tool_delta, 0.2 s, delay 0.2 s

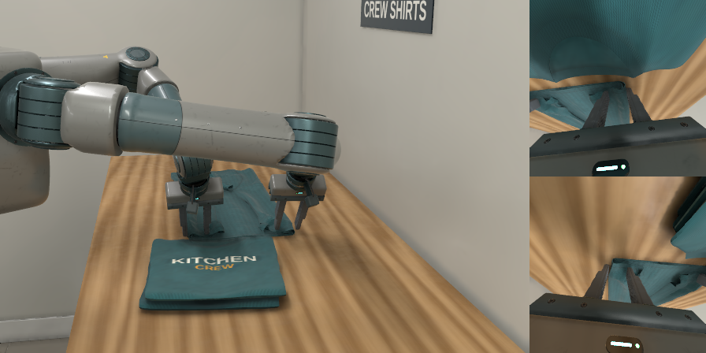R 59 536 1567, -14 82 56, -98 -5 -17, 41. L -169 537 1524, -6 82 57, -98 5 -18, 41. Base. Camera 564, 0 26 97, 100 0 0

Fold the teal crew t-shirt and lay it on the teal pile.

R501500501500500500500 L501501501500500500499 B500500500
